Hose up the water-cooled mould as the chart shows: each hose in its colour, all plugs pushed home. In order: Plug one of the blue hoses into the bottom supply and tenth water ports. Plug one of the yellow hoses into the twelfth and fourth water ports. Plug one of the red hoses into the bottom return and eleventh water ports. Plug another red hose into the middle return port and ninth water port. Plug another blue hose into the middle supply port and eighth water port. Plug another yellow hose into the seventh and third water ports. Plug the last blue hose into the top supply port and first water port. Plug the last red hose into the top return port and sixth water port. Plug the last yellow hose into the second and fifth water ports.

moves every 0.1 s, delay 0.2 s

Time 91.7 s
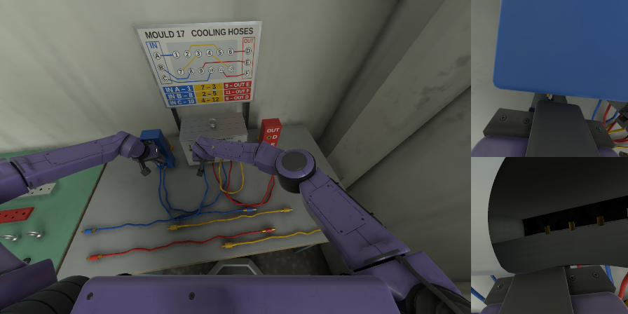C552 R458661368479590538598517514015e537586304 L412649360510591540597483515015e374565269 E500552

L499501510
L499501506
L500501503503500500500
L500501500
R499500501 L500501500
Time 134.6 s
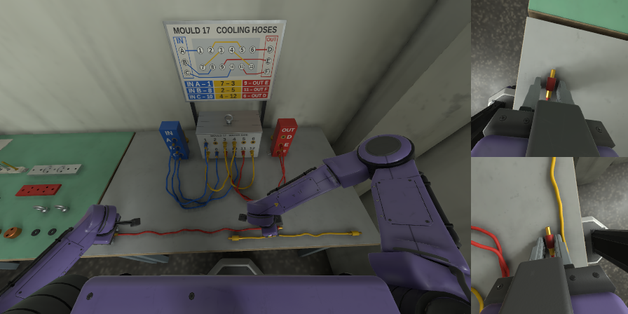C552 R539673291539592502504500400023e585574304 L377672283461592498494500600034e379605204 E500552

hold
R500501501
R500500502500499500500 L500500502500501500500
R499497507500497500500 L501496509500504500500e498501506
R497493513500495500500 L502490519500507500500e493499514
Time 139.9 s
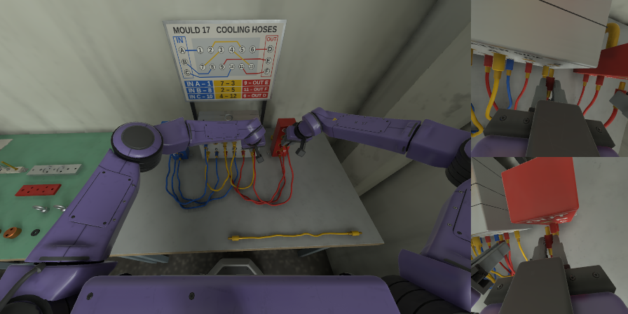C552 R556636374483590539598517505015e608556287 L520643373514590541598483504015e445568306 E500552

R500500509 L500499510
R500500510 L499500511
R499500512 L499500511
R499500512 L499500513
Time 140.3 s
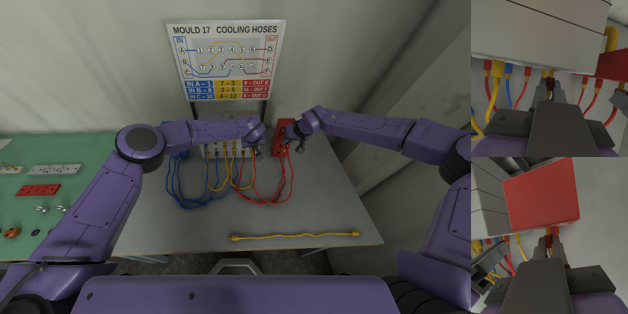C552 R556636376483591539598517505015e607556289 L520643375514590541598483504015e447569306 E500552

R499500514 L499500514
R499501513 L499500514
R499501513 L499500513
R499501514 L499500515
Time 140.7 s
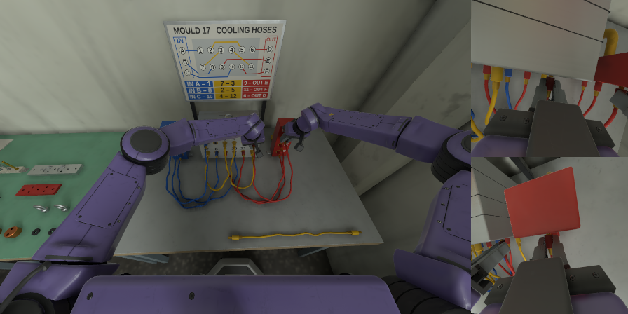C552 R556636380483591538598517504015e605557291 L520643378514591540598483504015e448571307 E500552

R499501515 L499501516
R499501515 L499501516
L499501515
R500501511 L499501512
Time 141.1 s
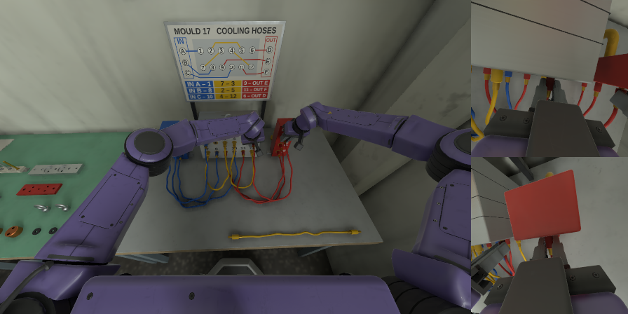C552 R556636382483591537598517504015e604558294 L520643380514591539598483504015e450572308 E500552

R500501505 L499501505
R500501501 L499501501
R500501499 L499501499
R500501500 L499500501
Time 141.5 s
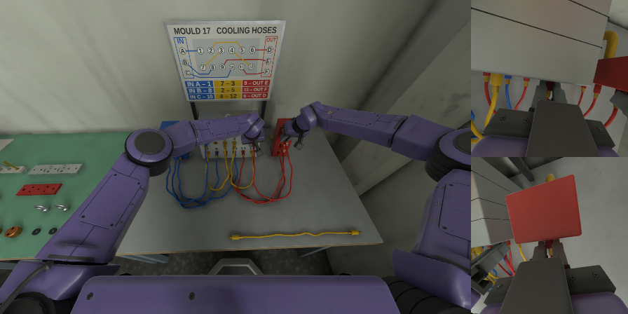C552 R556636382483591537598517504015e604558293 L520643380514591539598483504015e450572308 E500552

R500501502 L499500502
L499500503
hold
hold
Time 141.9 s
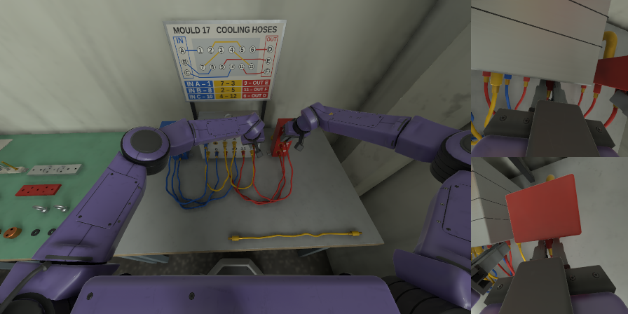C552 R556636380482590539598517505015e605557291 L520643378515590540598482503015e448571307 E500552

hold
R500501502500500500516 L500500502501500500516
hold
hold
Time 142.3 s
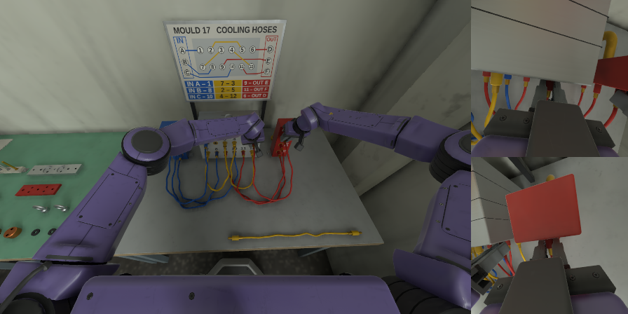C552 R556636381482590539598517505015e605558291 L520643379515590540598482503015e449571307 E500552

L500501501500500500500
R499498499 L500499499
R500491495 L500491495
R501482489500501500500 L499482489500499500500
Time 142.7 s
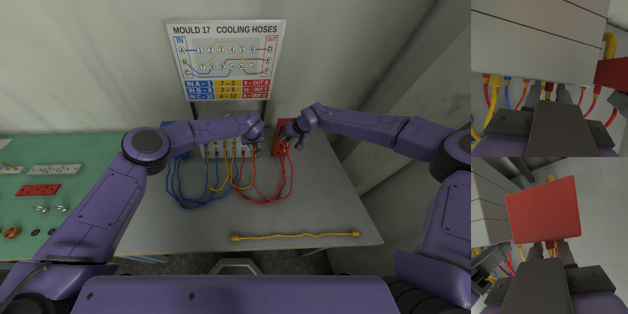C552 R556636380482591539598517505031e605558291 L520643379515590541598482503031e449571306 E500552

R507474478500505500500 L497474477500495501500
R513472466500509499500 L495472465500490501500
R523478456500515498500 L491478455500484502500
R530487450499520498500 L489487449499480502500
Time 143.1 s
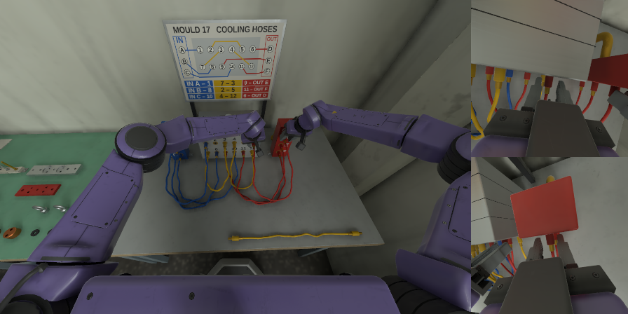C552 R556633379483590539598517504031e607555288 L520640377515590541598482504031e447567306 E500552

R535495447499523498500 L486495446499476503500
R537500446499525498500 L486499445498475503500
R538501445499526497500 L485501445498474503500e502480494
R538501445498526497500 L485501444498473503500e504485495
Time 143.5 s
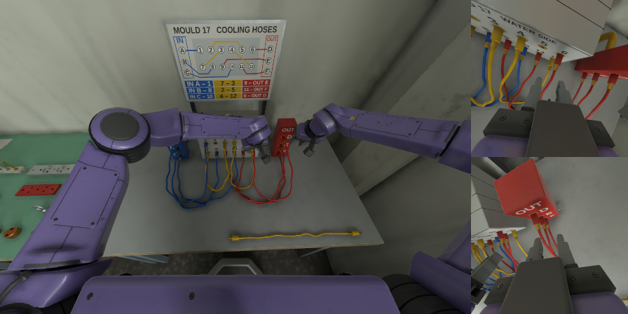C552 R565626364492591541598515485031e616550276 L518634362505590543596484523031e443557305 E500552

R538501444498526497500 L485501444498473503500
R537503444498526497500 L485502443498473503500
R536508445498526497500e524537455 L486505444498474503500
R535513447498526497500e522556456 L487509445498474503500
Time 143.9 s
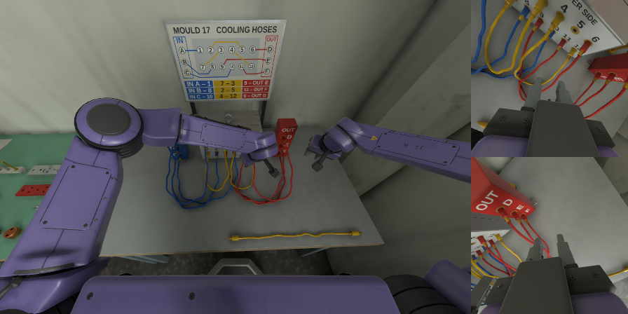C552 R577626347506591541590513459031e625553262 L513634344491591540586487549031e443551303 E500552

R533520449497526498500 L487514446497474503500
R532526450497526498500e510578457 L487520448497473503500
R531532451497526498500e502574455 L488524448497473502500
R532535450497527497500e495563454 L488527449497473502500
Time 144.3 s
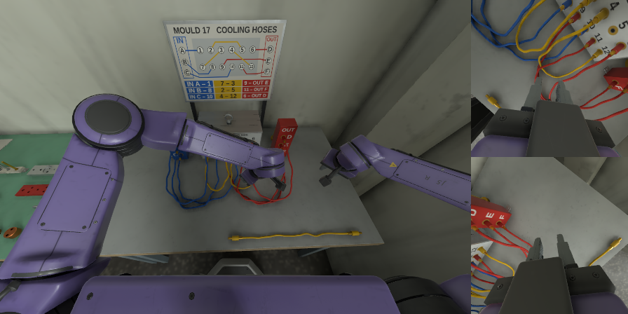C552 R588629331518591536576510436031e632568247 L509636328478591534570490571031e446549302 E500552

R533536450497527497500e491550452 L488528449497474502500
R532536450497527497500e488539453 L488528449497474502500
R532537450496527498500e487530452 L489528449497474501500
R532537450496527498500e485523454 L490528450497474501500
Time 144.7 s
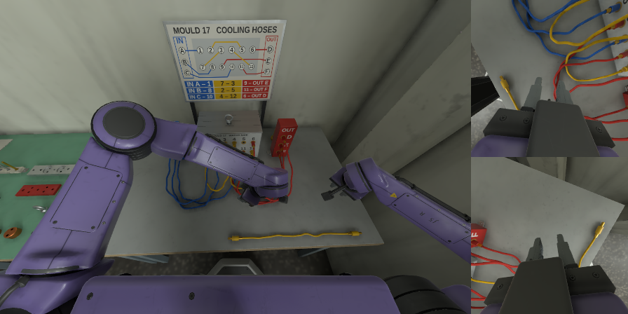C552 R598640316528592528557507418031e632590233 L506644311468592523547494588031e449554303 E500552

R531537450496527498500e483519456 L490528450497475500500
R530535451496526498500e482515458 L490527452497475500500
R526531456497523499500e483510463 L491524456497478500500
R522526463497519499500e485507470 L493520464498481500500
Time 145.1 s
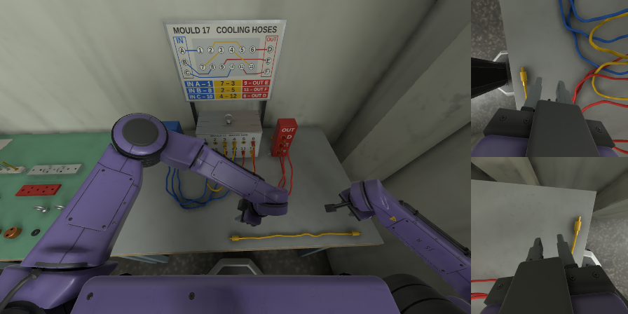C552 R608651301535592516531504405031e627599218 L503653296462592511520497598031e451562305 E500552

R517519473498514499500 L495515473498486500500
R511513482498509499500 L497510482499491500500
R506507490 L498505490499495500500
hold
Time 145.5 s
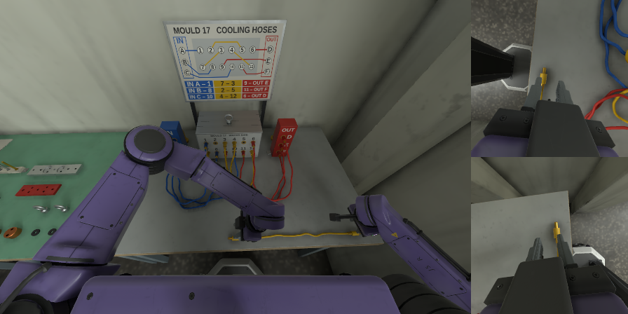C552 R615660289538592505510501401031e622603208 L500660284461592500499499600031e451570306 E500552

hold
hold
R500500499 L500500500
hold
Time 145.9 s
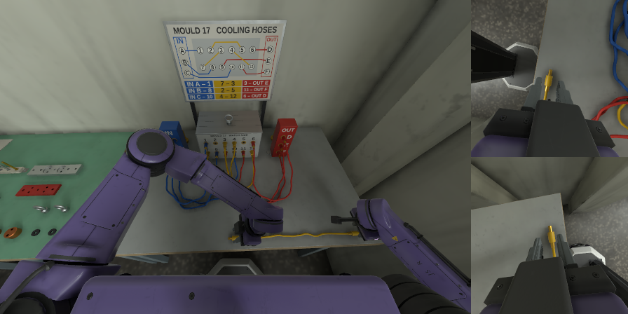C552 R616662286539592502506500400031e621603206 L500661281461592498494500600031e450572306 E500552

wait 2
R500509499500501500503 L501509500500501500503
R500517499500502500500 L501518500
R500525499 L501527500
R500528499 L501529500
R499525499e496510500 L501526500
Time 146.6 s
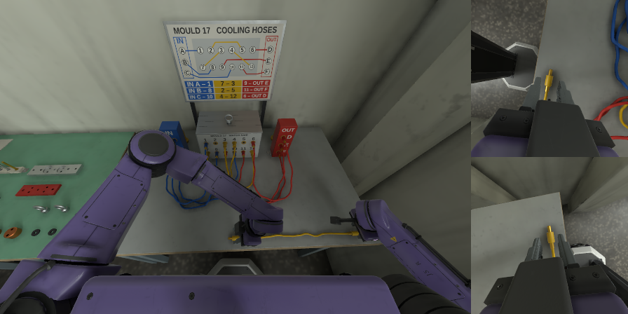C552 R617664286539592502505500400034e621603206 L500663281461592498495500600034e451573306 E500552

R499518499 L500519500
R499511499 L500511500
hold
hold
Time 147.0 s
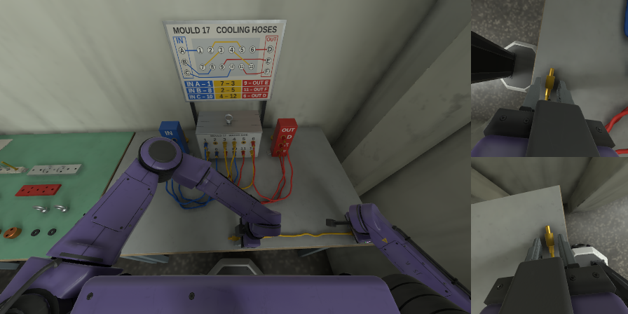C552 R616671286539592501504500400034e620605207 L500671281461592498495500600034e453578305 E500552

hold
hold
R500500501500500500466 L500502500500500500466
hold
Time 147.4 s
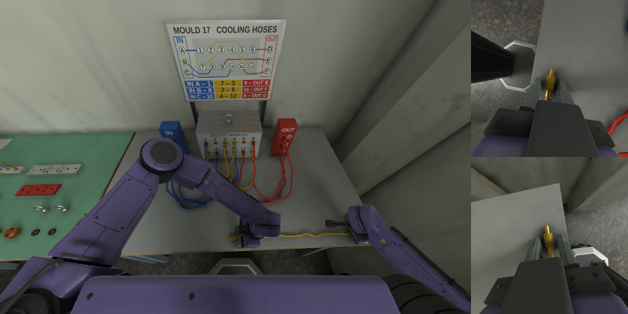C552 R617672286539592502504500400034e620606207 L500672281461592498495500600034e453579306 E500552

hold
hold
R500497502 L500498502
R498490505 L501491505
R496479510 L502480510
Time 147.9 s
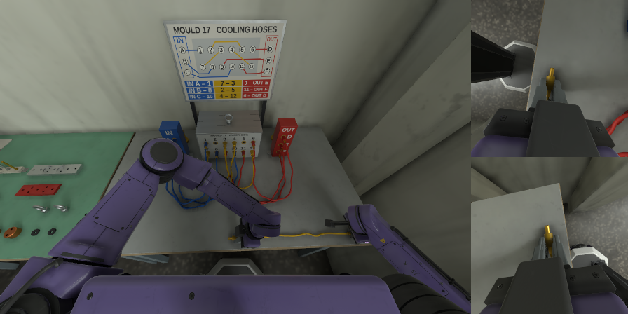C552 R617672286539592501504500400015e620606207 L500672281461592498495500600015e454579306 E500552

R494469514 L504469514
R494464516 L505464516
R494466515e511490519 L505465516
R495472513 L504472513
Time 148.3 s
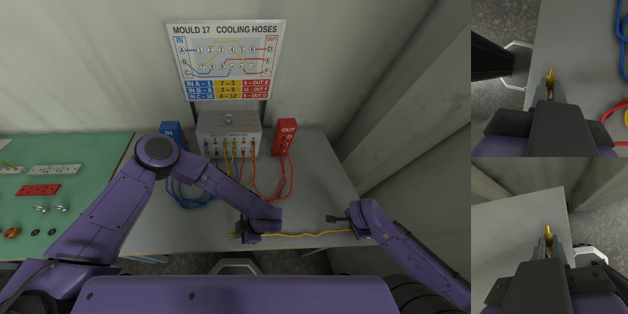C552 R616667288539592502504500400015e622604209 L501668283461592498495500600015e452576306 E500552

R496480509 L502480510
R497487506 L501487506
hold
hold
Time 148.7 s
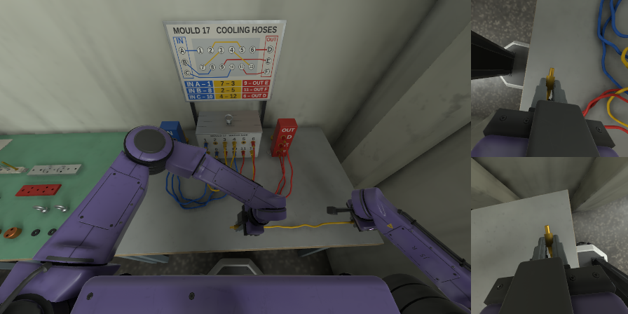C552 R614658293539592502504500400015e625601215 L502658288461592498495500600015e451569306 E500552

R500498500
R500499500
hold
hold
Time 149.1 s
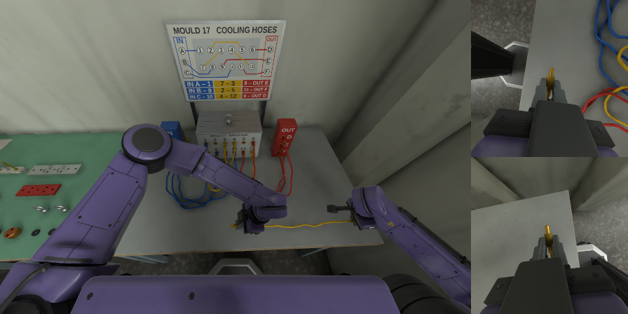C552 R614657293539592502504500400015e626601216 L502657289461592498495500600015e450568306 E500552

B500500504
B500500515
B500500531
R499499501 B500500547
R498499502 B500500559
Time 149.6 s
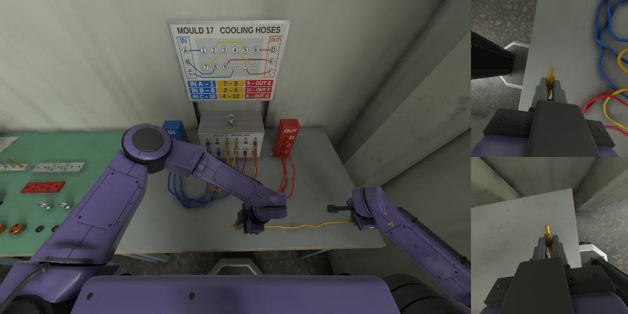C552 R613657293539592502504500400015e626601216 L502657289461592498495500600015e450568306 E500552

B500500567
B500500570
R499500500 B500500570
B499500565
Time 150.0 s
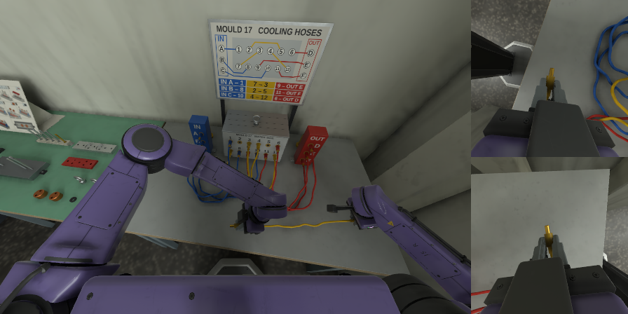C552 R613657293539592502504500400015e626601213 L502657289461592498495500600015e453568307 E500552

B499500557
B500500545
B500500529
R501500499 B499500512
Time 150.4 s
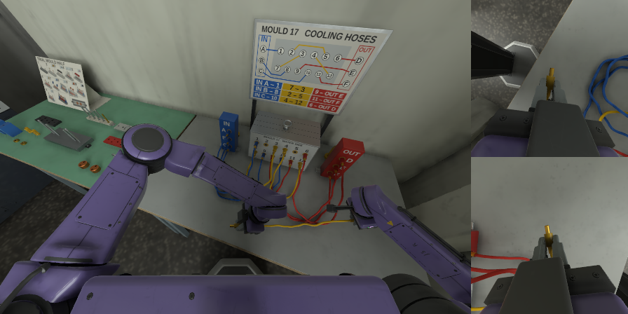C552 R613657294539592501504500400015e627601214 L502657289461592498495500600015e452568307 E500552

R502500498
hold
hold
hold
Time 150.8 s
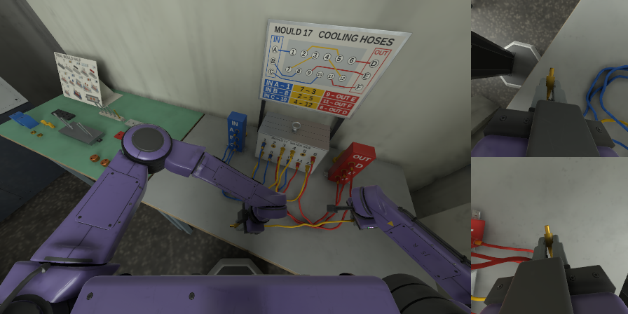C552 R613657293539592502504500400015e626601216 L502657289461592498495500600015e450568306 E500552

hold
R498496502500498500500 L501498503500503500500
R497492503501496500500 L503495507501507500500
R495486507501493500500 L505492513501513500500
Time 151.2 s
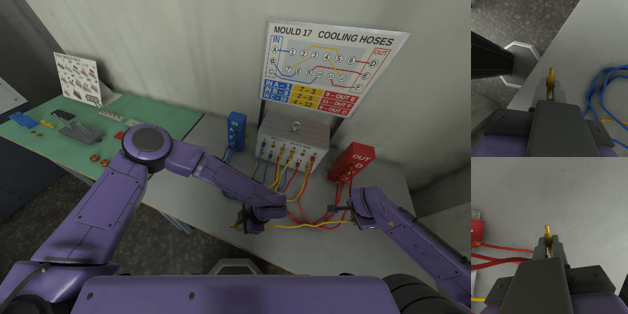C552 R614657293539592502504500400015e626601216 L502657289461592498495500600015e451568306 E500552

R493481510502491500500 L507489518502518500500
R491476513502488500500 L508487522502522500500
R489472515502486500500 L510486524502524500500
R488470515502484500500 L511485525502525500500
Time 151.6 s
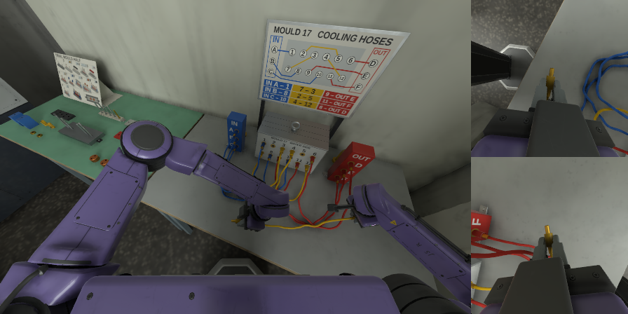C552 R612652296539592506512501401015e627600217 L504654293461592505509499600015e452565305 E500552

R487468516502483500500 L511485525502525500500
R486470518503483500500 L511485526503525499500
R484472520503483500500 L511485525503525499500
R482477521503483501500e504496515 L511485525502525499500
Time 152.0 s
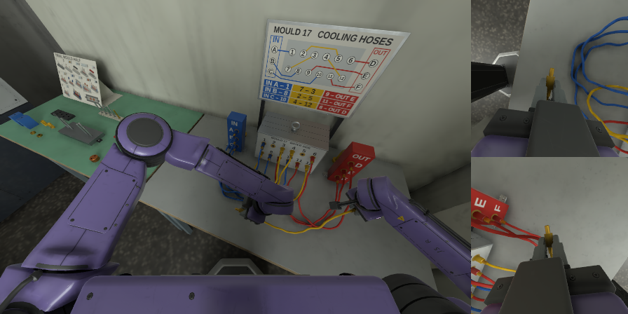C552 R608643300537592514528504404015e628597219 L507650300464592517535497594015e454559304 E500552

R480481523502483501500e506495518 L511484525502525499500
R479486524502483501500 L512484525502525499500
R477490526502483501500 L512484525502525499500
R475494528503483501500 L512485525502525499500
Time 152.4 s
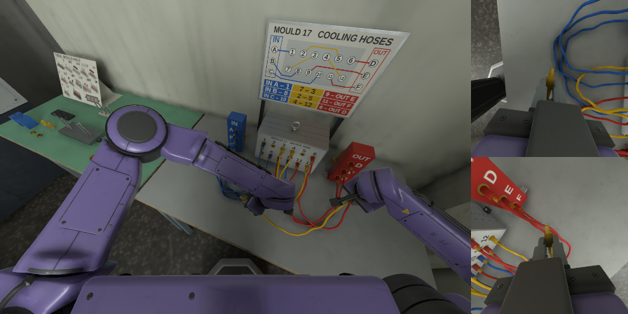C552 R603636307533591523545506411015e630595224 L511645308471592528559494581015e454554302 E500552

R474497529503483502500 L512485525502525498500
R473499530503483502500 L512485524502525498500
R472499530502483502500 L513485524502525498500
R472499530502483502500 L513486525502525498500
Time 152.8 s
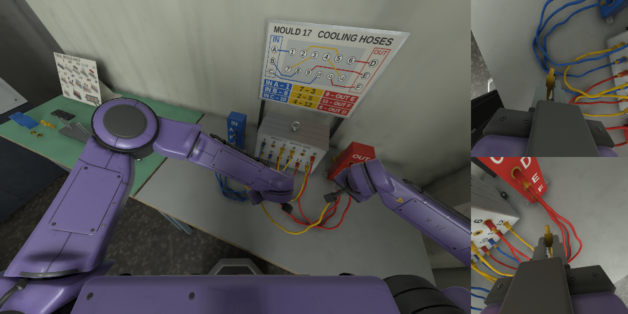C552 R595634316527591531561509421015e632590232 L514640316481591536578492562015e452550301 E500552

R472499530502483502500 L514487526502525498500
R472500529503483503500 L515491529501525498500
R472500529502483503500 L517495532501526498500
R471500529502483503500 L519501536501526497500
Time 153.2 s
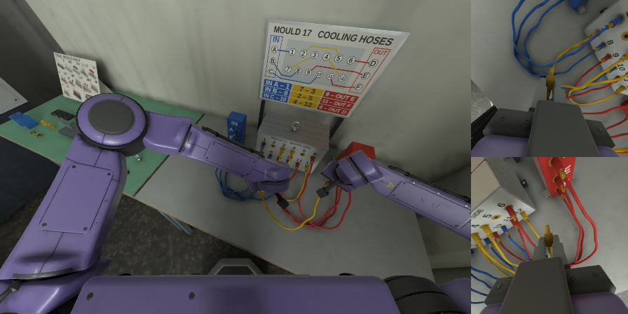C552 R587634325520591537574511434015e633577243 L519636324493591541592489538015e448548301 E500552

R471501530502483503500 L520505539501525497500
R470503531502483503500 L521508542501525497500
R470506532502483503500 L522510543501525497500
R474514532502486503500 L522511544501525497500
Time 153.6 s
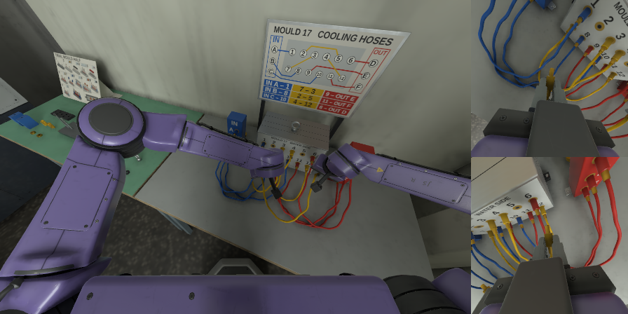C552 R578634334511590542584514448015e630563253 L525636335507591542598487511015e445551303 E500552

R479521532501489503500 L522511544500525497500
R487524530 L522511544500525497500
R495522527 L522511544500524497500
R501516522 L521511541501520498500
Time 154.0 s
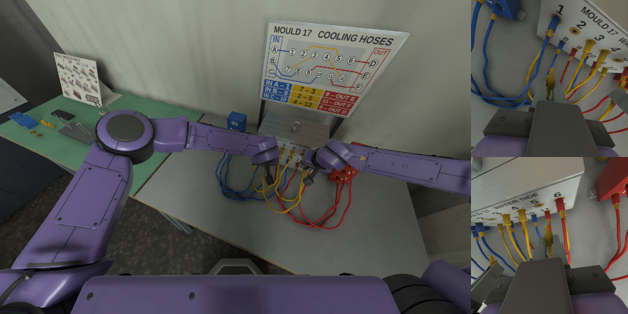C552 R571638344503590544591516461015e625557264 L532640349520590538598485485015e445559305 E500552

R504510518 L518509537501514498500
R504506513 L514507528501508499500
R503503509 L509504519
L506502511
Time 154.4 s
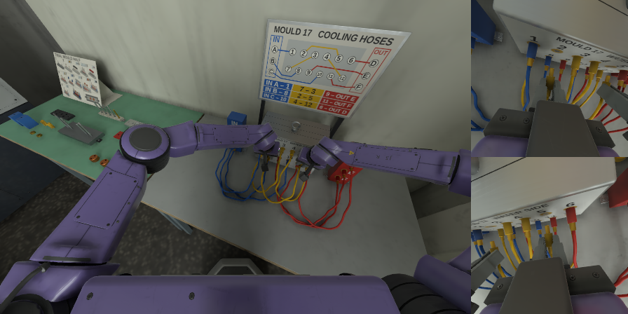C552 R570643351501590544591517463015e621556271 L538643362529590533592483465015e450569306 E500552

L502501505
hold
L500500500
hold
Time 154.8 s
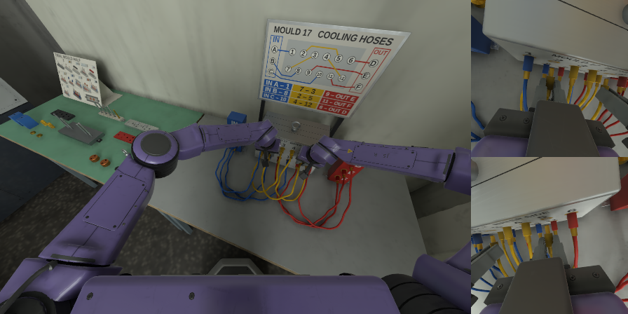C552 R571644353501590544591517463015e620557273 L540644366530590533591483463015e454572305 E500552

hold
R502499501 L501500502
R503499503500499500500 L502499503499501500500
R504499504 L502499505
R504499505 L503499505499501500500
R503499506 L503500506
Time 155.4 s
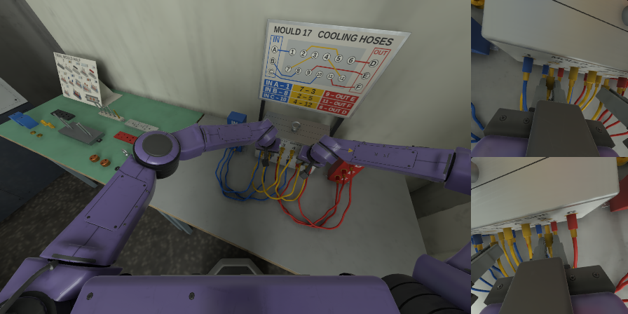C552 R572644353501590544591517463015e620557273 L540644366530590532591483463015e454573305 E500552

R503499507 L503500506
R503499508 L503499508
R503500509 L503499509
R504500509 L504499510
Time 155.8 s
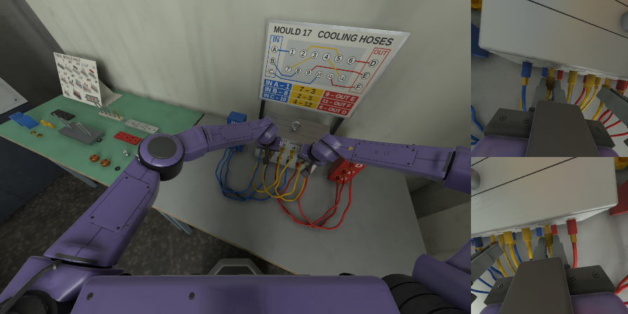C552 R573644355500590544592517464015e620557273 L541644368530590531591482462015e456574305 E500552

R504500510 L504501510
R505500511 L505501511
R505500513 L505501512
R505500512 L505501512
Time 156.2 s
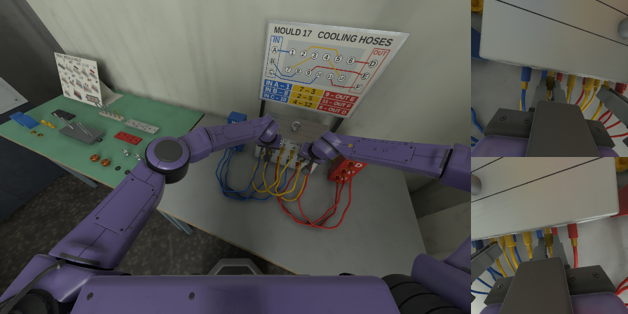C552 R574644358500590543592517464015e620557275 L542643371530590531591482462015e460576305 E500552

R505500512 L505501512
R505500514 L506501514
R506500515 L506501514
L506501514
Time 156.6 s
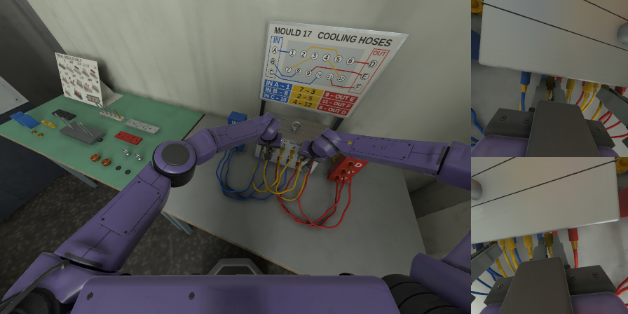C552 R575644360500591542591517463015e619557277 L543643373530591530591482463015e464578304 E500552

hold
R503500507 L503501507
R501500504 L502501504
R500500501 L501501501
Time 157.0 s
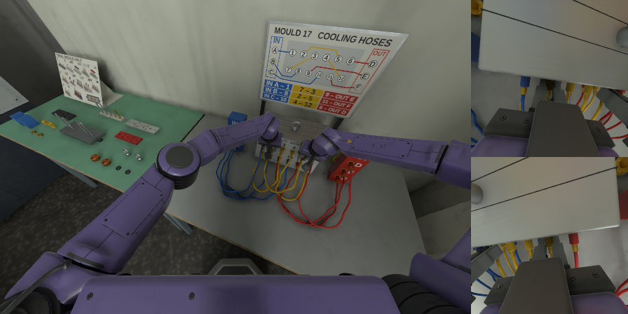C552 R575644361500591542591517463015e619557278 L543643374530591530591483463015e467579303 E500552

R499500499 L500501499
R500500500 L500501500
R501500501 L501501502
R501500502
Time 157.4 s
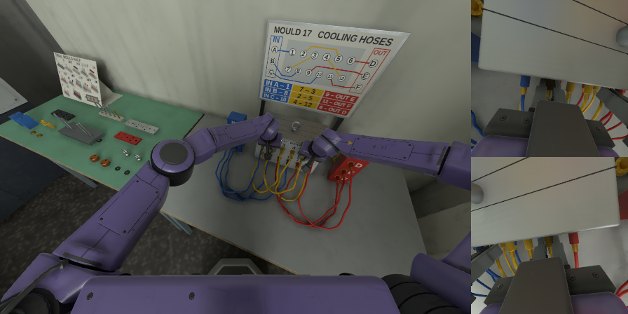C552 R574643359500590543591517463015e619556275 L542643372530590531591482462015e463577303 E500552

hold
hold
hold
R501500502500500500516 L501501502500500500516
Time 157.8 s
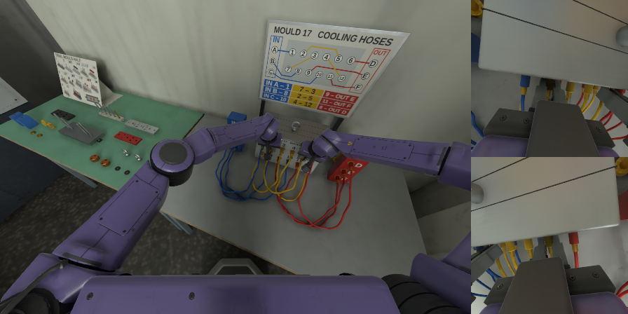C552 R574644360500590544591517464015e619556276 L542643372530590531591482462015e462577303 E500552

hold
hold
hold
R499498498 L499498499
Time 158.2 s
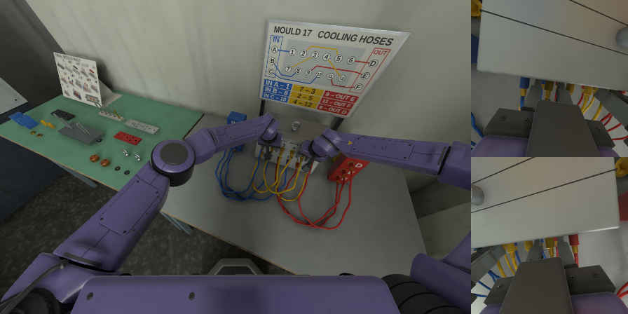C552 R574644360500590543591517464031e619556275 L543644372530590531591482462031e463577303 E500552

R498491495 L498491496
R497483491 L495482492
R501473483500502499500 L487472488501498501500
R507465474500505499500 L476465486501495501500
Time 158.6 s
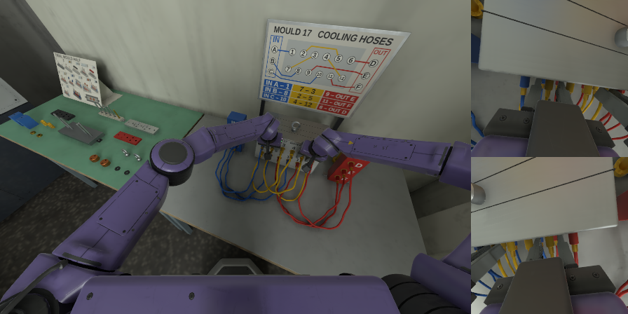C552 R574642359500590544591517464031e619556275 L542642372530590531591482462031e462577303 E500552

R520463465499509498500 L460463489501491502500
R532466457498513497500 L446466493500487503500
R542473453497516496500 L436473497500484504500
R547481450497518496500e526546443 L430480499500482505500
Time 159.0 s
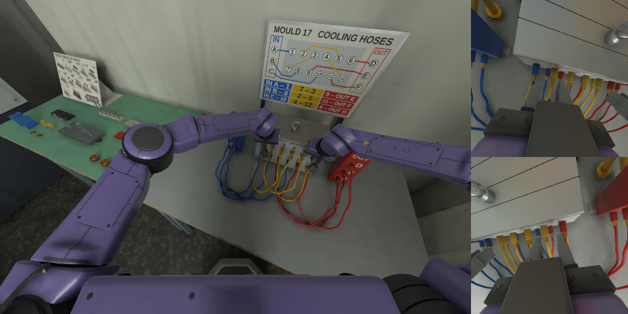C552 R578632351504590544589516458031e623554267 L535632369527590534593484468031e452567305 E500552

R548488449496518496500 L427487499500482505500
R549494447496518497500e514592441 L425493499499482505500
R549498446496519497500e501593445 L424497499499481505500
R552503445495520497500 L423501499499481505500
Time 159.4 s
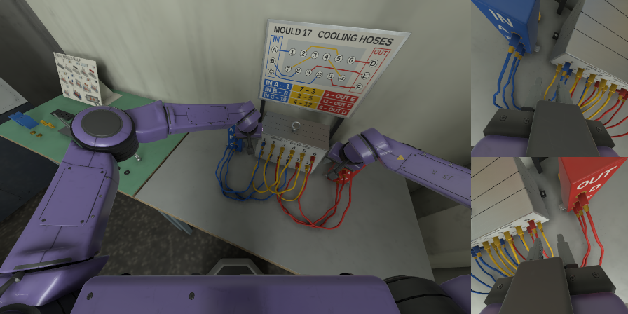C552 R591626338514590540582512445031e632566248 L516626368518591538598488483031e437557305 E500552

R554508444495521496500 L423507499499481505500
R553515445495521496500 L425514498499481505500
R550523447495521496500 L429523498499481505500
R547529451494520497500 L434529498499481505500
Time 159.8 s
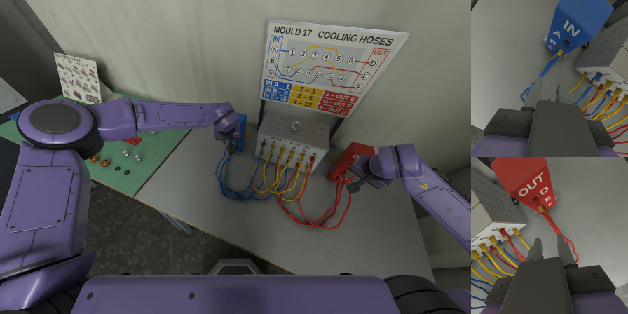C552 R608626320524591533569508428031e631593231 L490627368505591540600493505031e422551301 E500552

R539530458495517497500 L445530498498484505500
R532528467496514497500 L456527499498487504500
R523521476497510498500 L469521499499491503500
R515515484e492506487 L479514499499494502500
